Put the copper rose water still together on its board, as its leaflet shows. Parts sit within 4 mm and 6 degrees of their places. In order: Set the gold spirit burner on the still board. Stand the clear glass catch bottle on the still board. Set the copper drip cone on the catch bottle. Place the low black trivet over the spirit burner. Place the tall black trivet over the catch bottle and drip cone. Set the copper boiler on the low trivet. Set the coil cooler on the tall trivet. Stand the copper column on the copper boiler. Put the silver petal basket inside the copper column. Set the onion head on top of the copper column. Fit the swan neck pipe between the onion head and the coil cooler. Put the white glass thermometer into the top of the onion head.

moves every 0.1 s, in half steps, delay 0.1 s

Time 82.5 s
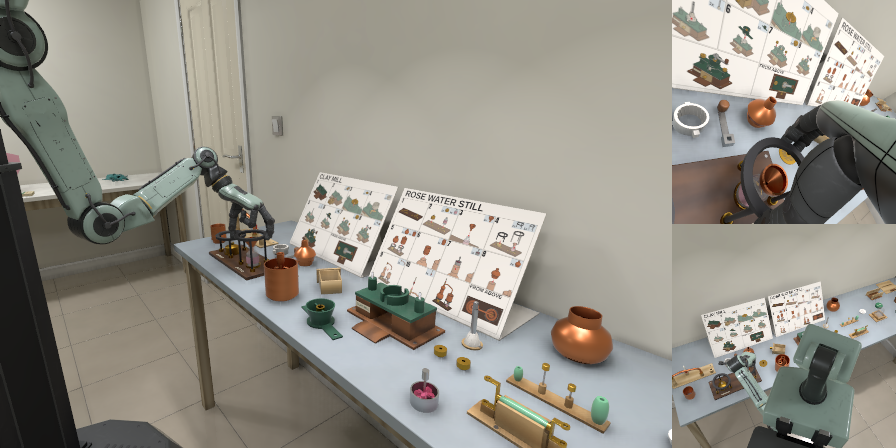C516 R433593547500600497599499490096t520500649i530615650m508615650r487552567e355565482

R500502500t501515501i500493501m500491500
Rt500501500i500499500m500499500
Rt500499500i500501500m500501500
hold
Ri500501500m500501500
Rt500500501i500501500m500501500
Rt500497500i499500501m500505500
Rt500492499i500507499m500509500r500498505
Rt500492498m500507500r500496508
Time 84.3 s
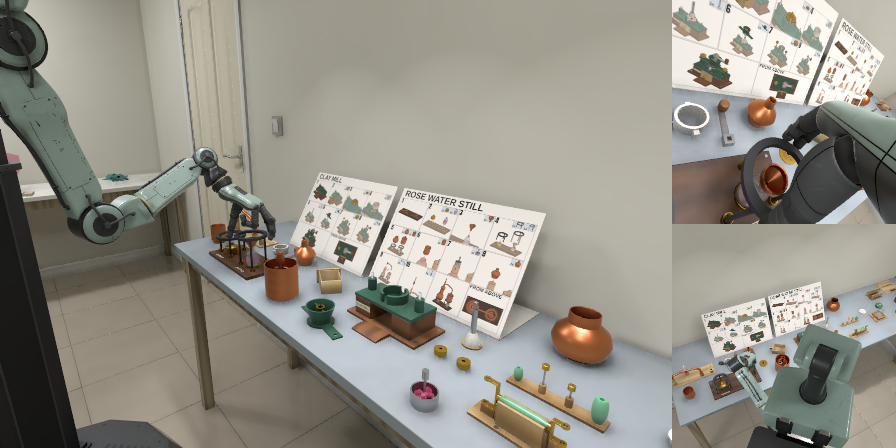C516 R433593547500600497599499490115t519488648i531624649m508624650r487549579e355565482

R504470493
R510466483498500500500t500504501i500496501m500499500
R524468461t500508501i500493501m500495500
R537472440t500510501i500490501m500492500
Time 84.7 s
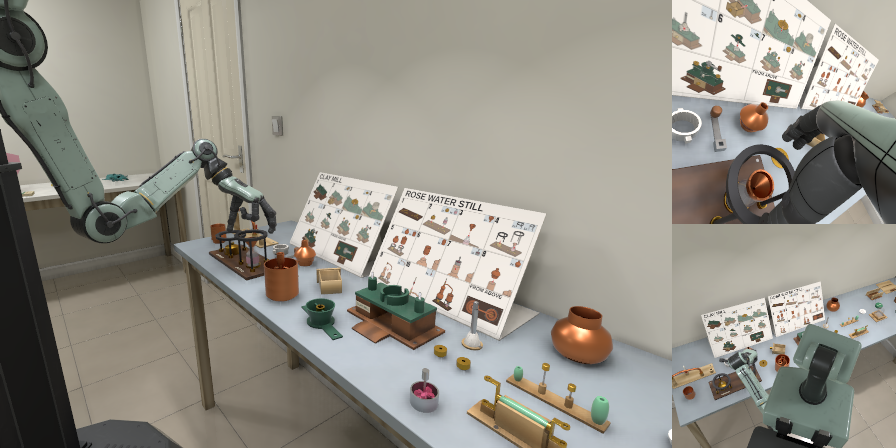C516 R436586542500600497599499490110t520492649i531621650m508623650r487549579e356565482

R546476423t500511500i500489500m500490500
R552480416t500510500i500490500m500489500
R554482415t500509500i500490500m500489500
R552482416500500500500t500504500i500492500m500489500
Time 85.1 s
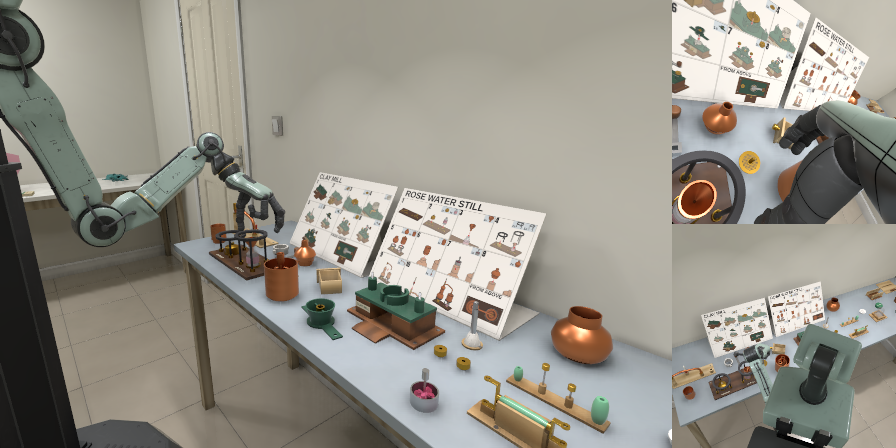C516 R445582527500600497599500490087t520504649i530609650m508612650r487549579e358565478

R551484414t500503500i500497500m500495500
R553484413500500498500t500502500i500497500m500495500
R553482413
R551482414500500498500t500503500
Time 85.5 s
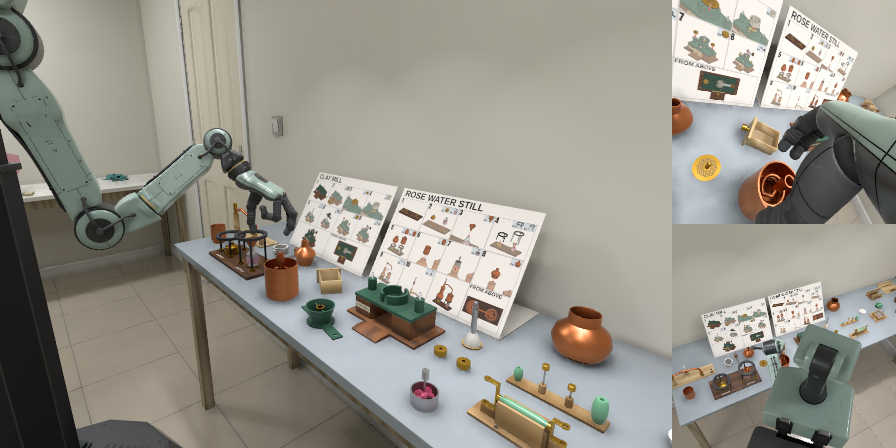C516 R459577506500600498600500490075t520508649i530602650m508602650r487549579e363565472

R554482415t500501500i500501500
R554482415500500500500t500509499i500497499m500495499r500500498
R551484414t500501500i500500499m500500499r500500501
R553482413t500504500i500498500m500498500r500499500
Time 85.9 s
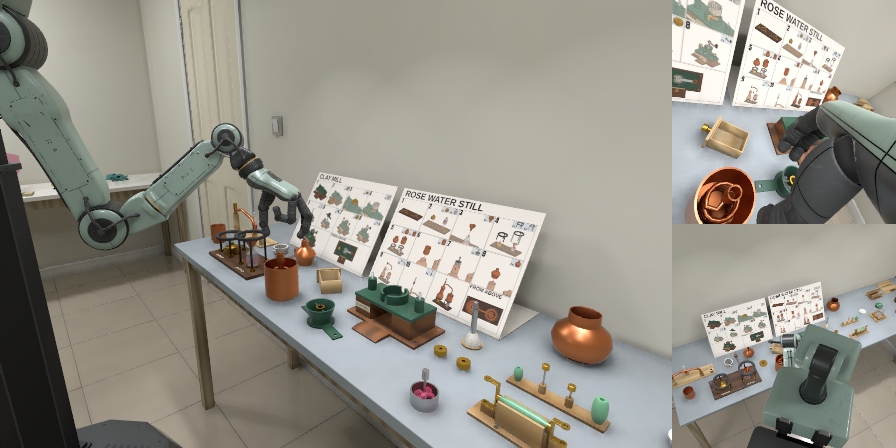C516 R469574489499600498600500491068t520513649i530600650m508599649r487549579e369564469

R552482416500500498500t500497500i500502500m500503500r500500501
R552482416m500502501
R553482413
R552482416
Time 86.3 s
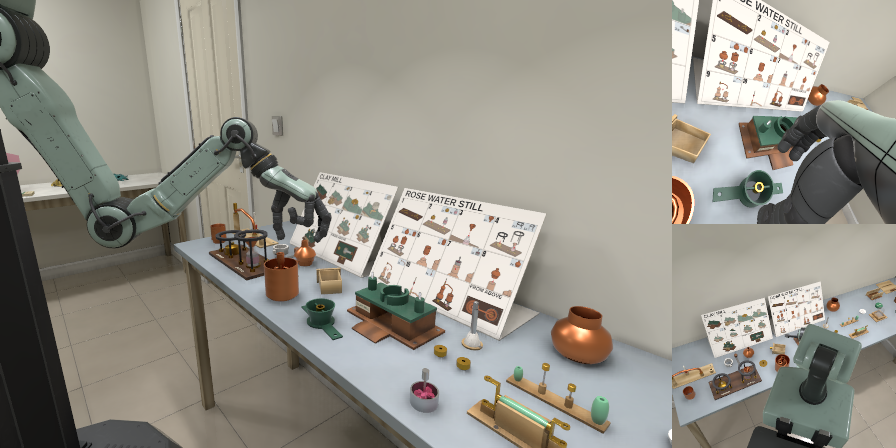C516 R483570468500600499600500491071t520511649i530602650m508602650r487548580e381559462

R547484423500500500500
R542486433
R529490450
R517492469
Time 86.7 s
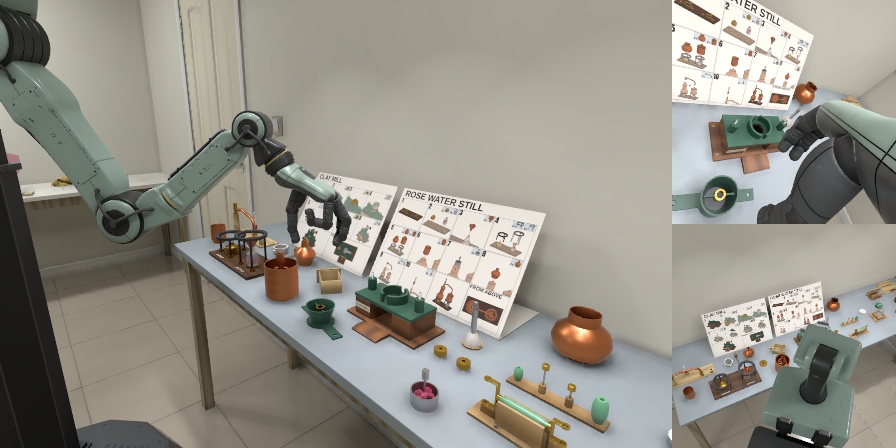C516 R491567454499600499600501491072t520511649i530602650m508602650r487548580e388556458

R509496486500500498500
hold
hold
hold
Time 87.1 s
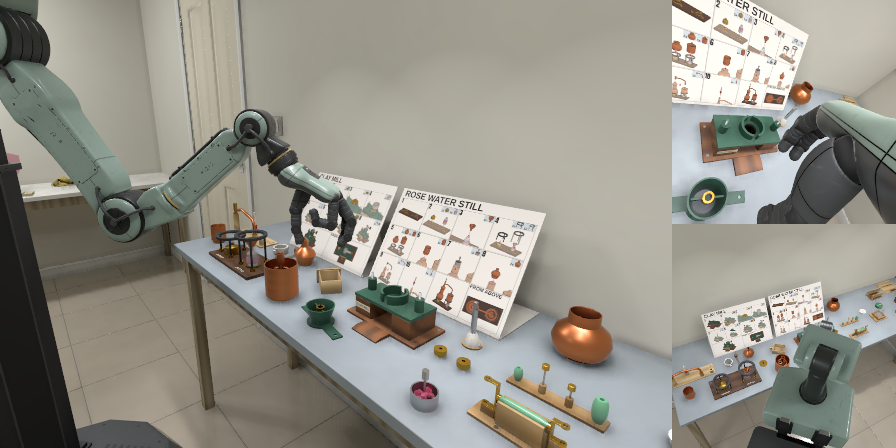C516 R493566451500600499600500491072t520511649i530602650m508602650r487548580e390555456

B502500500
B508500500
B516500500
B525500500
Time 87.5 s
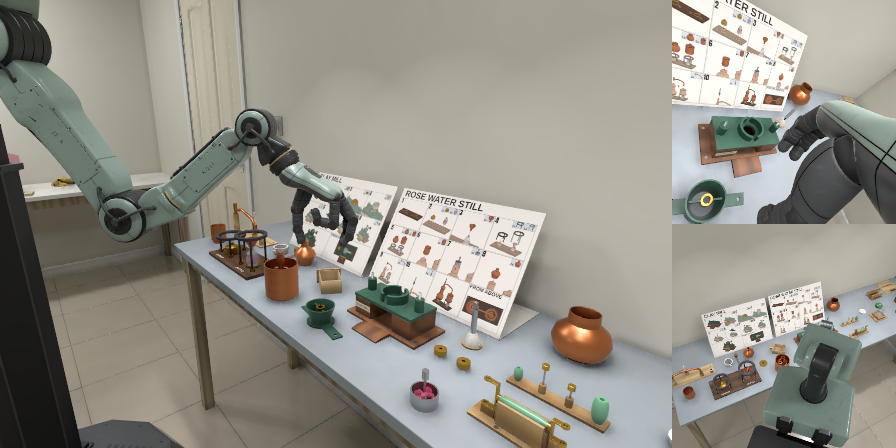C516 R496566451500600499600500491072t520511649i530602650m508602650r487548580e394555455

B533500500
B540500500
B547500500
B552500501
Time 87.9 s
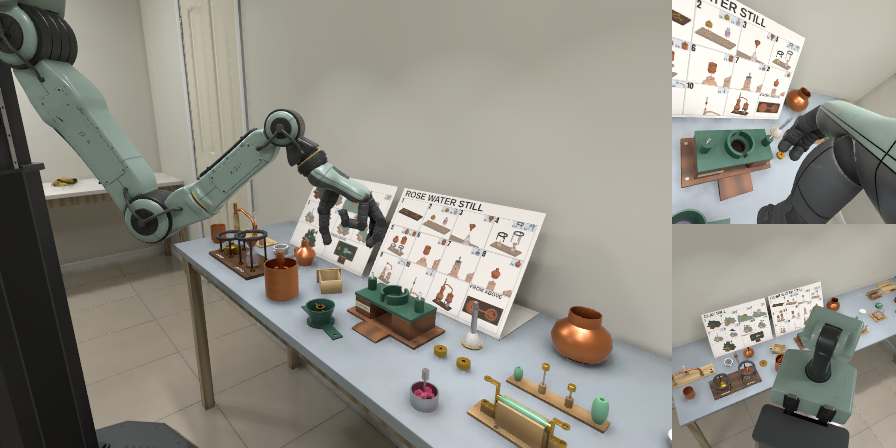C516 R511566449500600499600500491072t520511649i530602650m508602650r487548580e405555454

B556500501
B558500500
B561500500
B561500500
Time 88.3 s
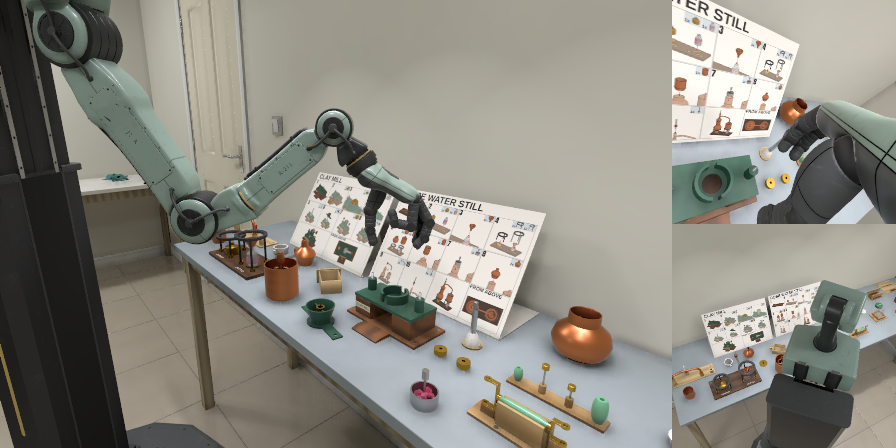C516 R539566447500600499600500491072t520511649i530602650m508602650r487548580e436555452

B560500501
B558500501
B555500500
B550500500
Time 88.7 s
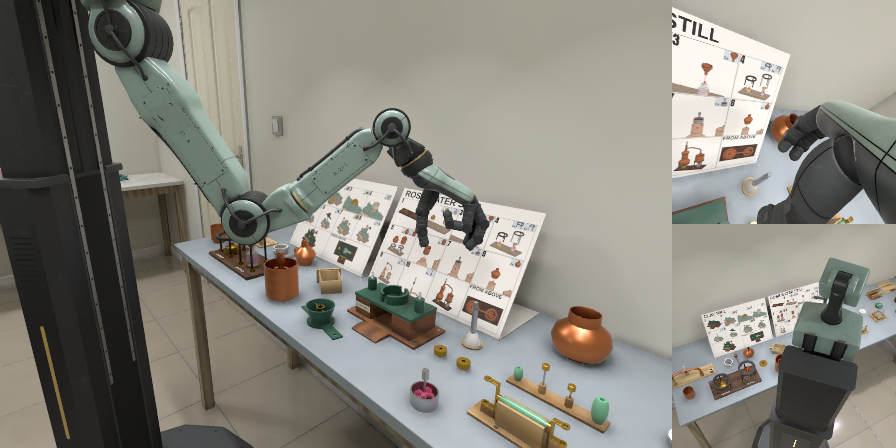C516 R562567445500600499600500491072t520511649i530602650m508602650r487548580e456555450

B544500500
B538500500
B530500500
B522500500
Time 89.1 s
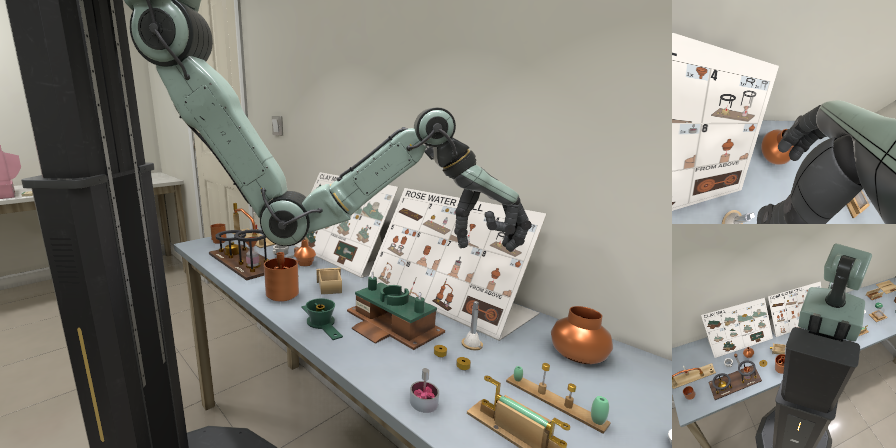C516 R581567444500600499600500491072t520511649i530602650m508602650r487548580e476555448

B514500500
hold
hold
hold
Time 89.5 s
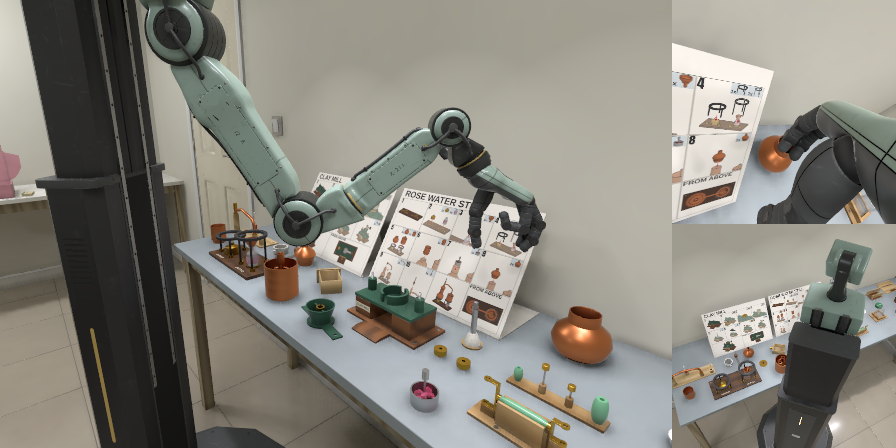C516 R586566443500600499600500491072t520511649i530602650m508602650r487548580e483555448

R511506495
R529520491
R547534483
R564542477
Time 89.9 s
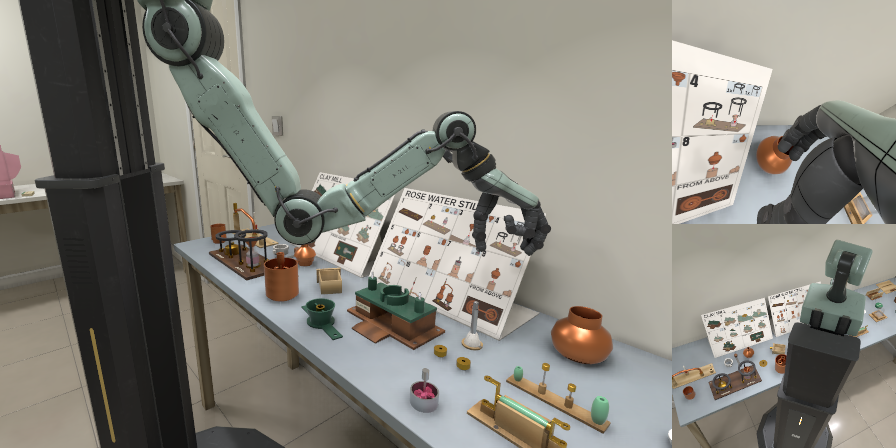C516 R590569442500600499600500491072t520511649i530602650m508602650r487548580e484554447

R576548472
R579552471501500498500
R576552472
R570548473
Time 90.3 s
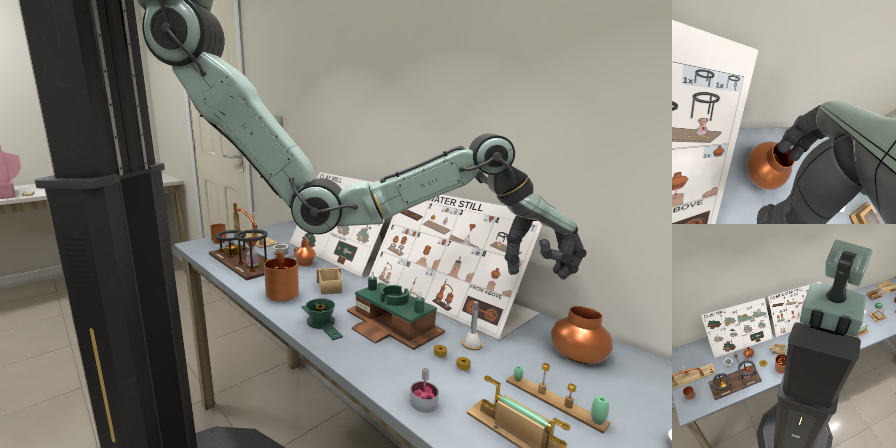C516 R608582435499600500600501492072t520511649i530602650m508602650r487548580e496545444

R564542477
R557534480
R549530482
R543528484
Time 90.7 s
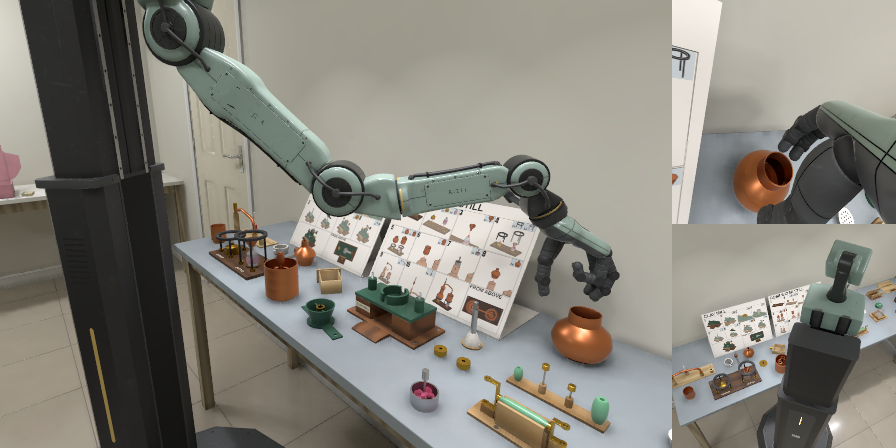C516 R621590431499600500600501492072t520511649i530602650m508602650r487548580e506535441

R536524485
R524516490
R511506495
R504500499
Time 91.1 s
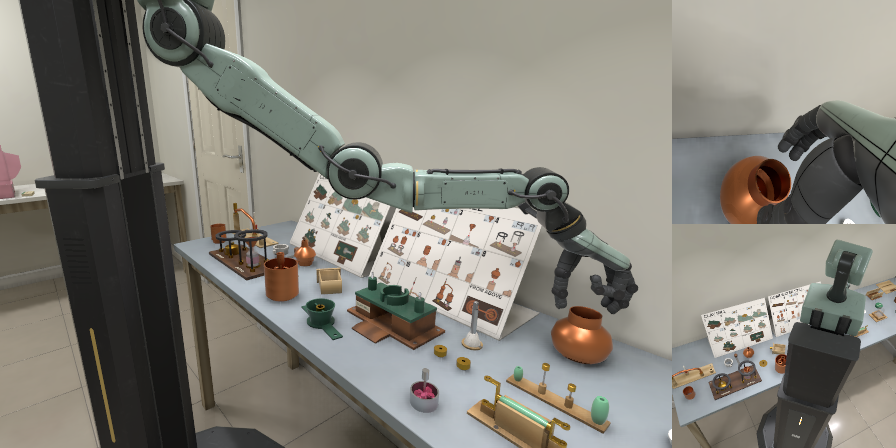C516 R627594428499600500600501491072t520511649i530602650m508602650r487548580e512528440

hold
hold
hold
hold
R502500501
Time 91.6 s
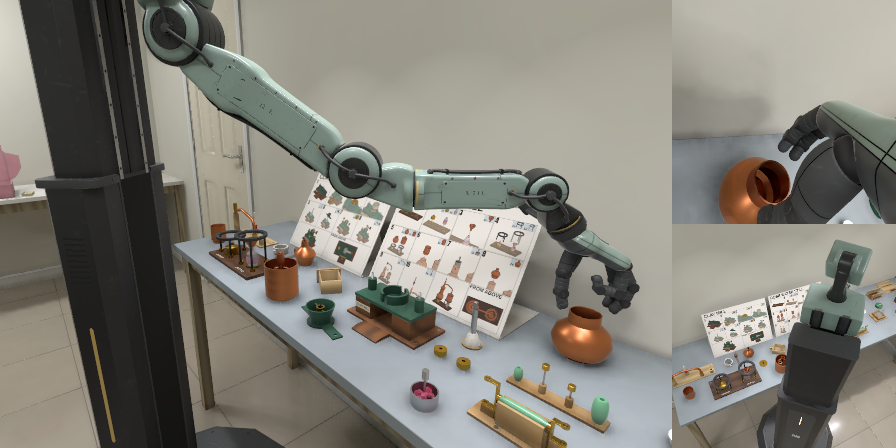C516 R627594428500600500600500491072t520511649i530602650m508602650r487548580e512528440

hold
hold
R500500500
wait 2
R500506500
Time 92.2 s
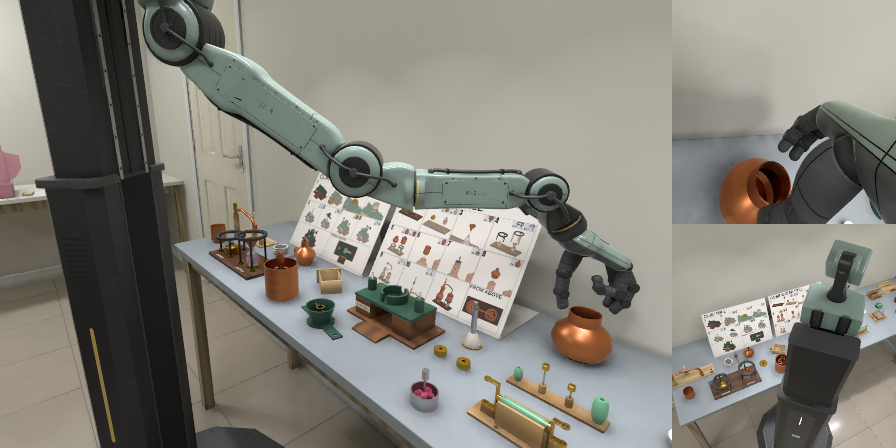C516 R627594429500600500600500491072t520511649i530602650m508602650r487548580e512528440

R500514500
R500522500
R500528500502500500500
R500524500
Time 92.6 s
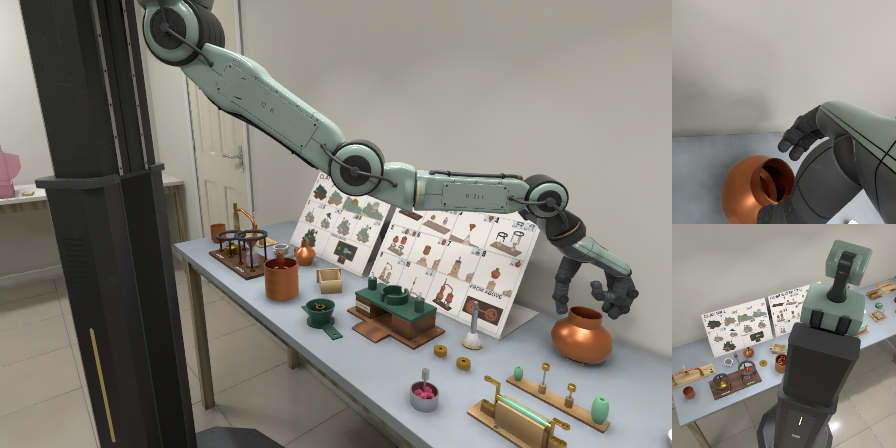C516 R627598429500600500600500491072t520511649i530602650m508602650r487548580e512527440

R500516500
R500508500
hold
hold
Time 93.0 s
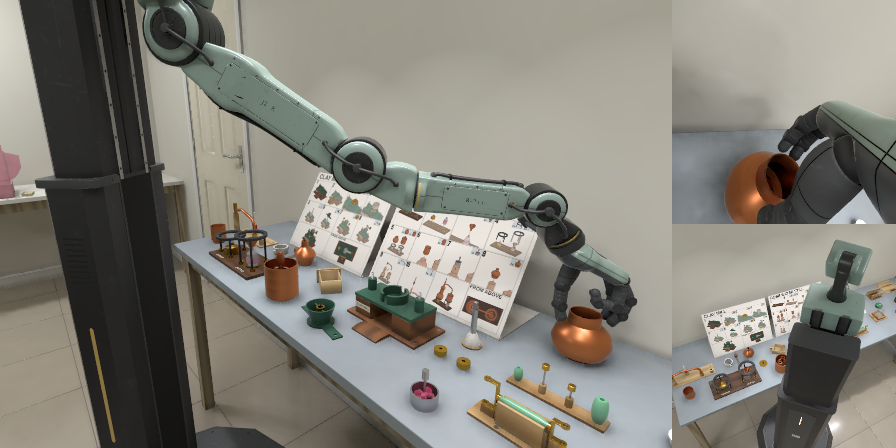C516 R627601429500600500600500491072t520511649i530602650m508602650r487548580e513526439

Rt500503500i500497500m500497500
Rt500507500i500493500m500494500
Rt500510500i500490500m500490500
Rt500511500i500489500m500489500
Rt500505500i500494500m500493500
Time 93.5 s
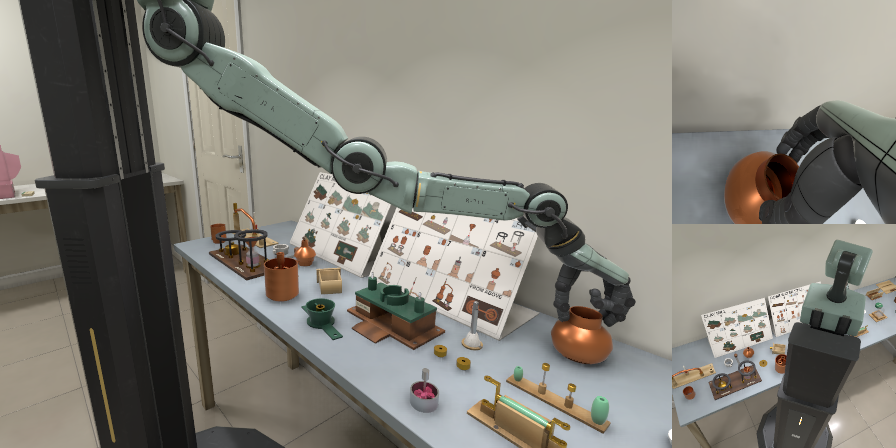C516 R627601429500600500600500491057t520518649i530594650m508595650r487548580e513526439

Rt500504499i500499500m500499499r500500499
Rt501513498i500496499m500496498r500500497
Rt501523496i499491499m500491497r500500496
R500496500t502523496i499490499m500490497
R500488500t502525495i499486498m500486497r500500497
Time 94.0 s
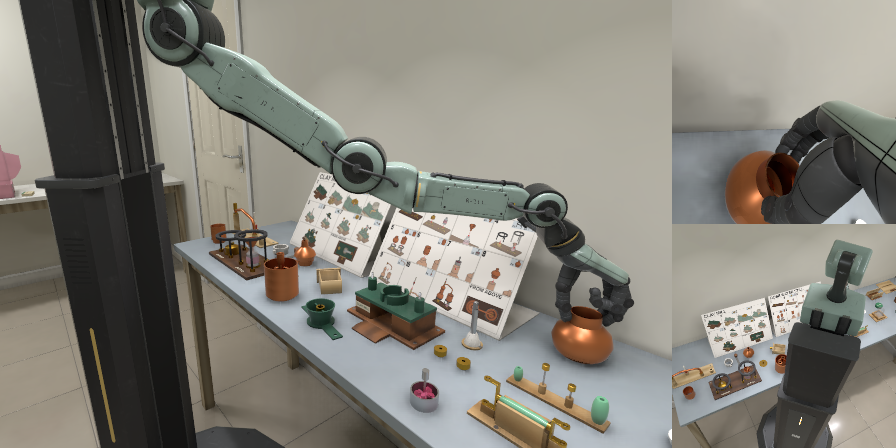C516 R627601429500600500600500491050t520522648i531591650m508592650r487549576e513526439

R500480500r500500497
R500472500t502525495r500500497
R500470500r500501497
Rr500501497
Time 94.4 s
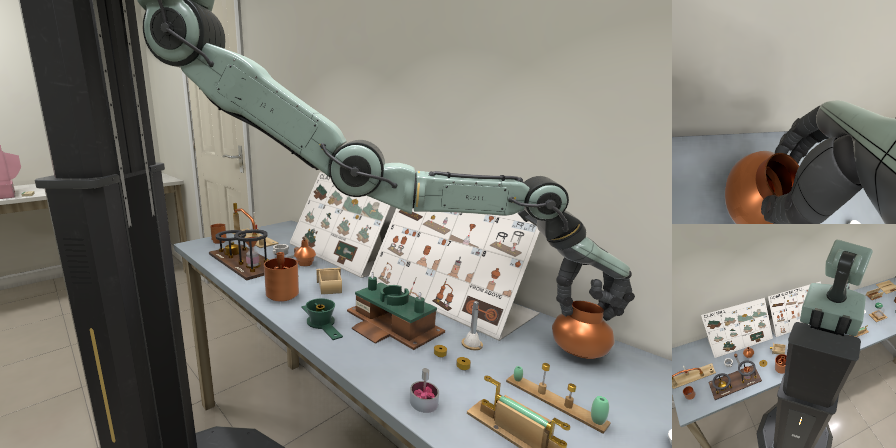C516 R627596429500600500600500491050t520522649i531590650m508591650r487549572e512528439

R500494500
Rr500501497
hold
hold
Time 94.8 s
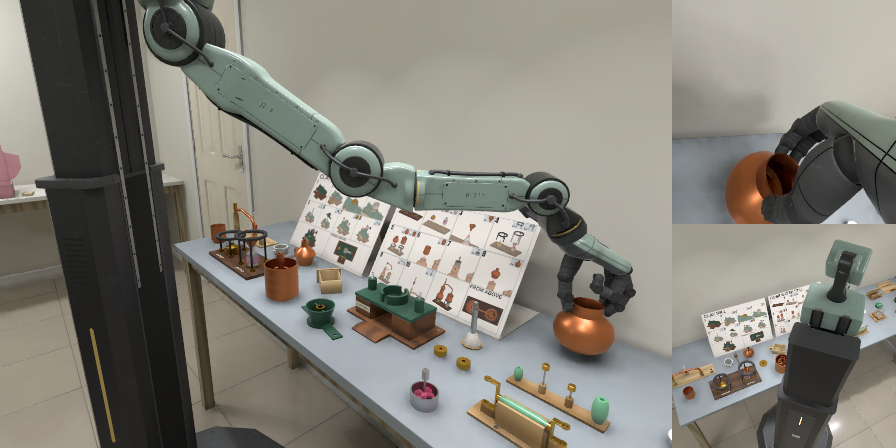C516 R627596429500600500600500491050t520522649i531590650m508591650r487550569e512528439

Rr500501498
R498496500
hold
hold
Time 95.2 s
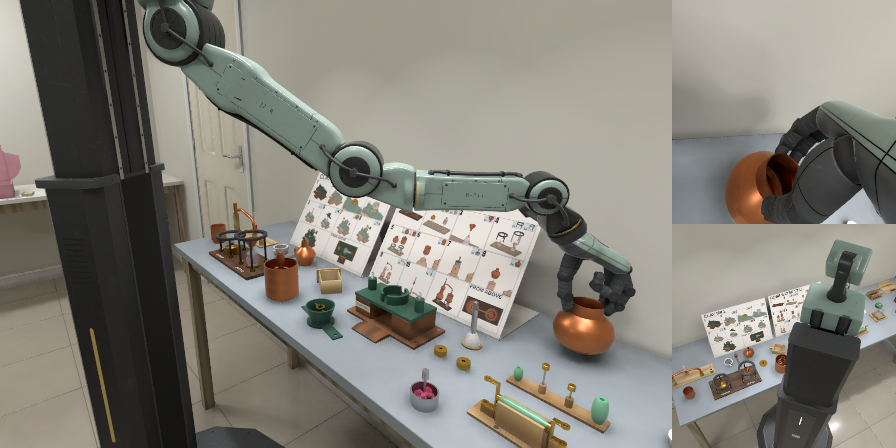C516 R627596429500600500600500491050t520522649i531590650m508591650r487551567e512528439

R491486498
R480472494
R468460493
R461450491500498500500
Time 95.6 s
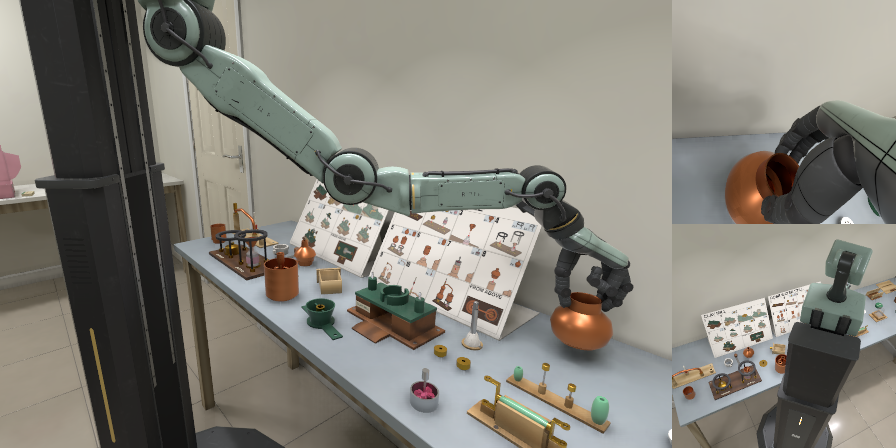C516 R624592428500600500600500491050t520522649i531590650m508591650r487551567e509531439

R455442492500496502500
R445440494500494502500
R440438498500492502500
R432440506500490502500
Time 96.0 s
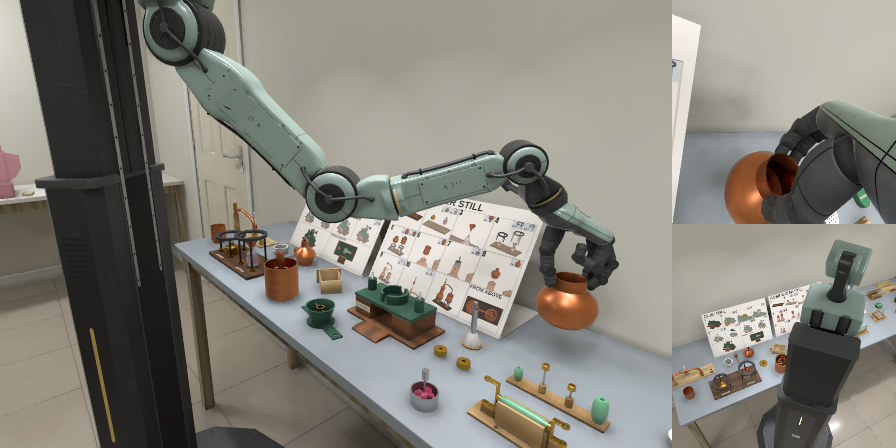C516 R612578426501600500600499496050t520522649i531590650m508591650r487551567e499542439

R423444514500490502500
R418450527501490504500t503526494
R418452544501488504500
R422454559501488504500
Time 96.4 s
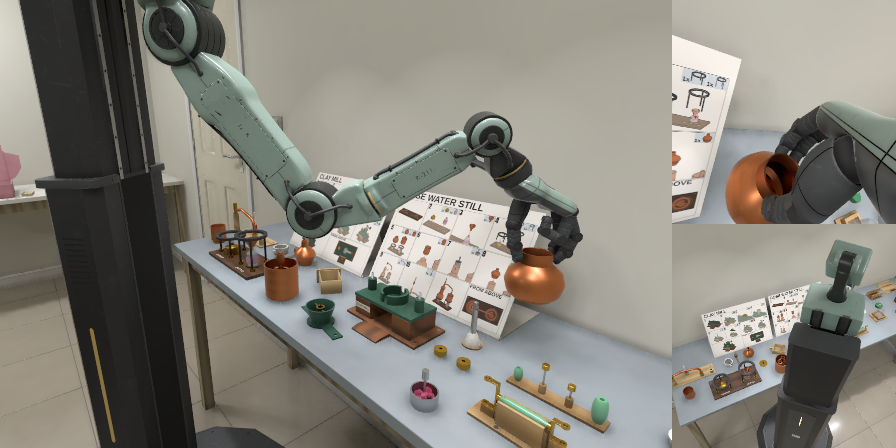C516 R596567431501600500600499502050t520522649i531590650m508591650r487551567e492548440

R427452566501488504500
R439452566500490502500
R452458558500494502500
R465470543
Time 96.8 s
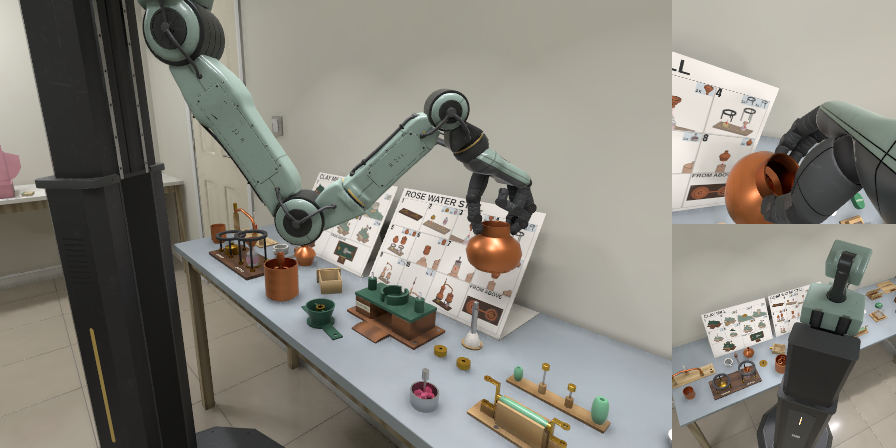C516 R580556446502600500599498510049t520522649i531590650m508591650r487551567e484554446

R478480528
R489490515
hold
hold
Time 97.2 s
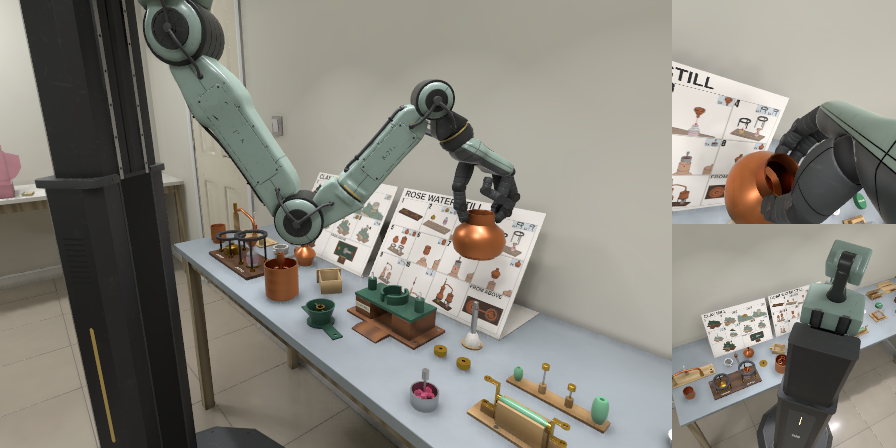C516 R577554450501600500599499510049t520522649i531590650m508591650r487551567e484554447

R500498500
B498500500
B490500500
B479500500
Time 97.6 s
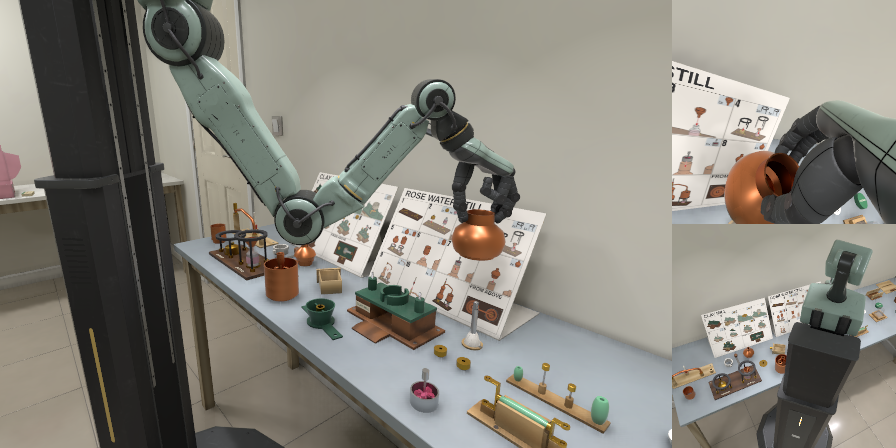C516 R576554450500600500599500511049t520522649i531590650m508591650r487551567e482554448

B470500500
B462500500
B454500500
B448500500
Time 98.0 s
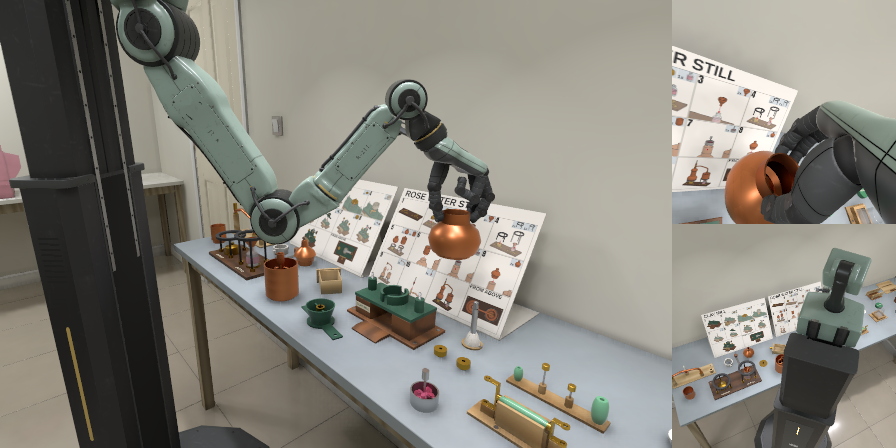C516 R559554452500600500599500511049t520522649i531590650m508591650r487551567e466554449

B445500500
B442500500
B440500500
B441500500
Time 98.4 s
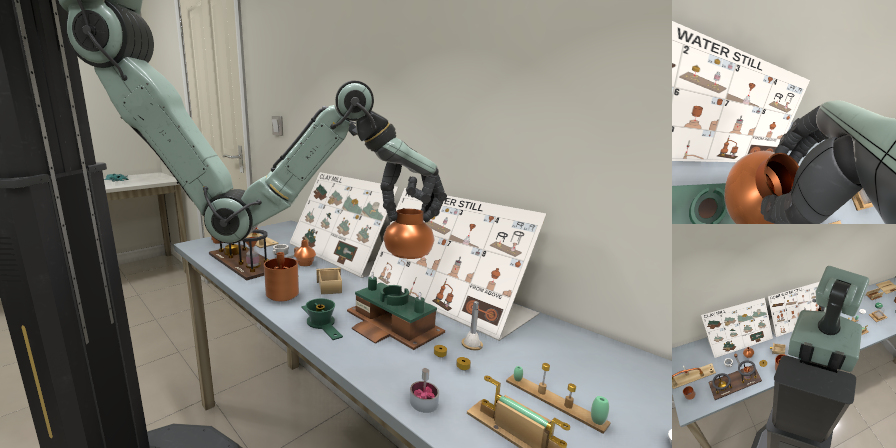C516 R537554454500600500599500511049t520522649i531590650m508591650r487551567e447554451

B444500500
B449500500
B454500500
B461500500
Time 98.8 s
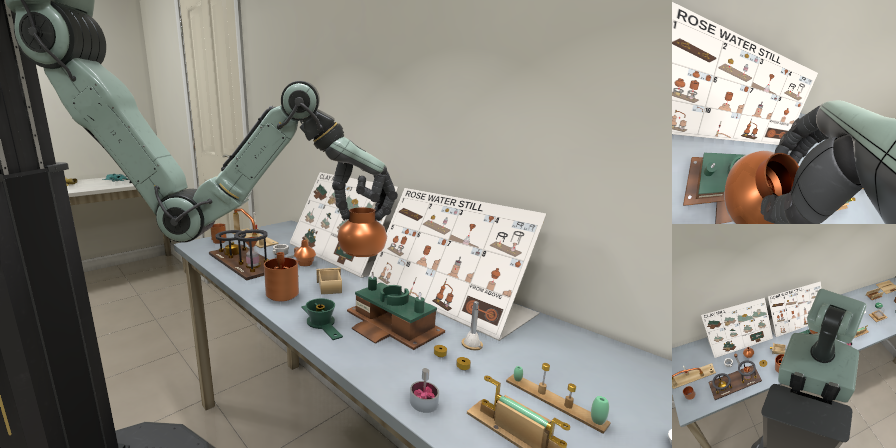C516 R513554456500600500599500511049t520522649i531590650m508591650r487551567e423554453

B469500500
B478500500
B488500500
hold
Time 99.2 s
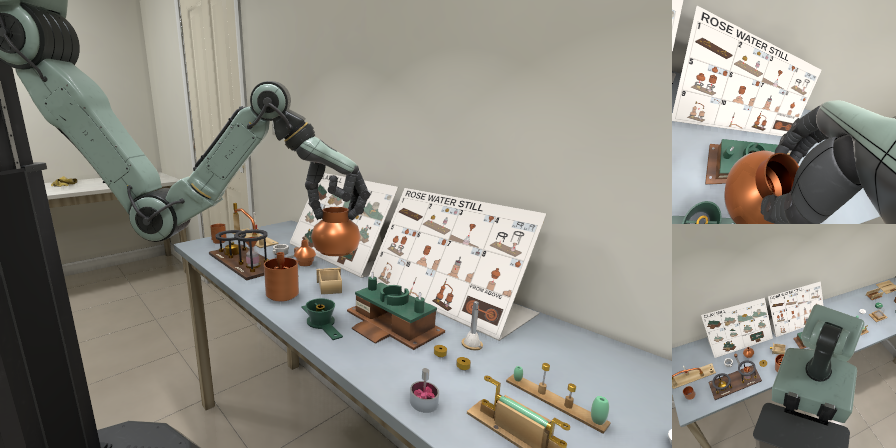C516 R500553457501600500599499511049t520522649i531590650m508591650r487551567e408554454

hold
Ri498486497
hold
hold
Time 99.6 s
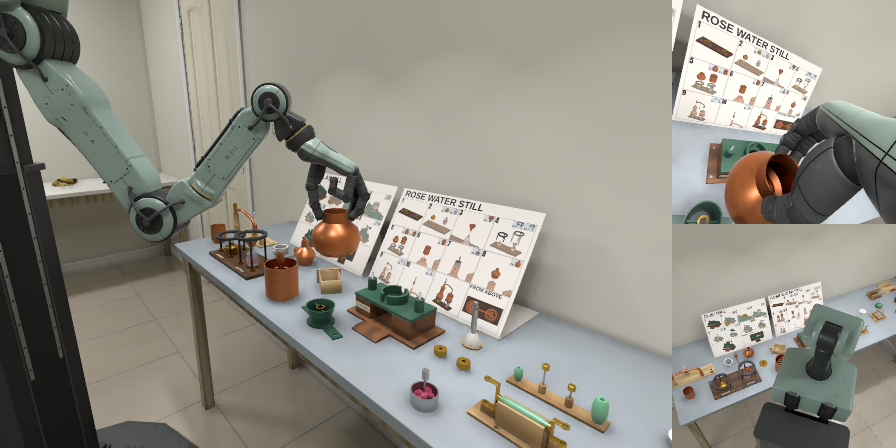C516 R501554457500600500599500511049t520522649i531590650m508591650r487551567e407554454

R491498512
R482500527
R464502548500498500500
R448502566500496500500
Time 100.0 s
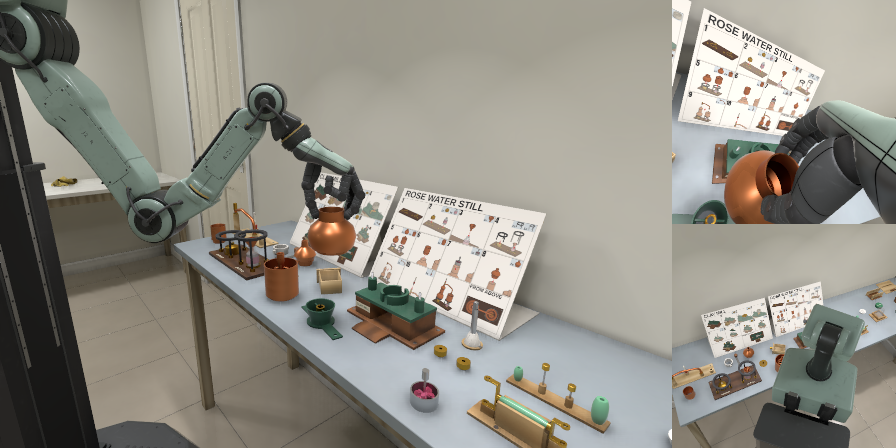C516 R498554461500600500599500511049t520522649i531590650m508591650r487551567e406555455

R438502578500492500500
R436504585500490500500
R436506587500486502500
R434506587500484502500
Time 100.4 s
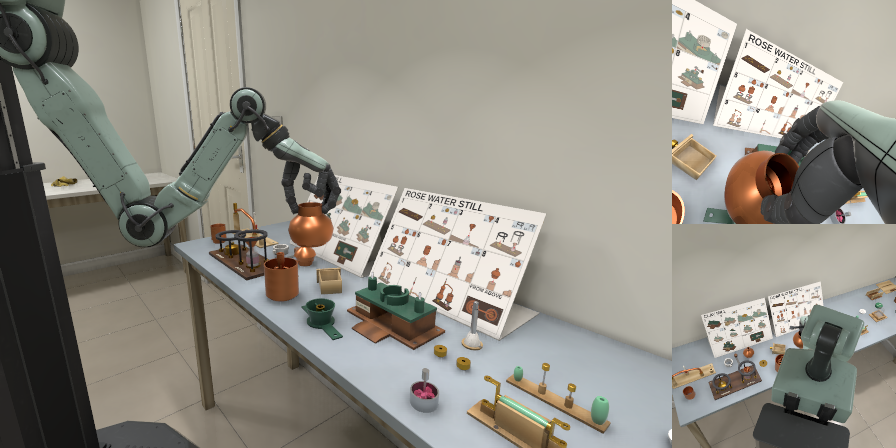C516 R482555481501600500598499519049t520522649i531590650m508591650r487551567e395560463

R434504587500484502500
R434504587502484501500
R434504587502484501500
R434506587500482502500
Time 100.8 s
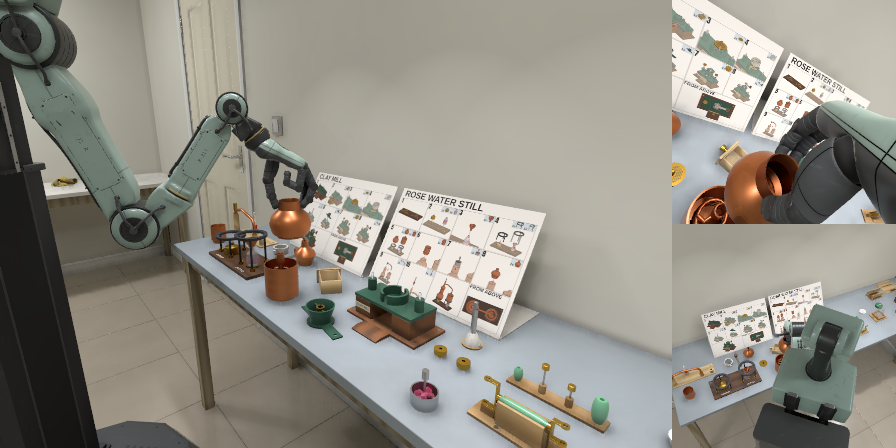C516 R469557498501600500596499529049t520522649i531590650m508591650r487551567e388563467

R434504587500482502500
R434504585502484501500
R434504587502484501500
R434506587502482501500
